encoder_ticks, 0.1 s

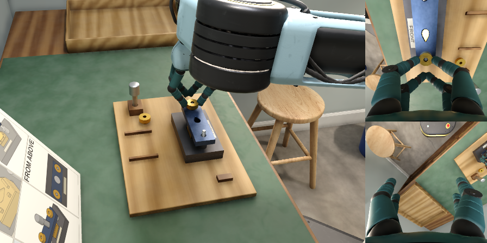R joints 128 30 -108 80 -59 98 137, 500 -147 1115, 0 0 -100, 0 100 0, 112, tips 19 -66 131, 19 66 131, -19 66 131, -19 -66 131. L joints 101 44 -107 107 95 -78 -79, 453 157 886, -1 -1 -100, 77 64 -1, 19, tips 19 17 130, 19 -18 131, -19 -5 130, -19 5 130. Torso joints 645. Camera 179 743 1334, 34 -70 -63, -88 -47 4
3503,2386,816,2954,1382,3162,3605,112,19,-66,131,19,66,131,-19,66,131,-19,-66,131,3197,2547,826,3265,3132,1157,1151,19,19,17,130,19,-18,131,-19,-5,130,-19,5,130,645

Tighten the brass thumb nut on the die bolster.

3503,2386,816,2954,1382,3162,3605,112,19,-66,131,19,66,131,-19,66,131,-19,-66,131,3197,2547,826,3264,3132,1156,1153,5,19,-4,120,19,18,110,-19,25,107,-19,-26,107,645
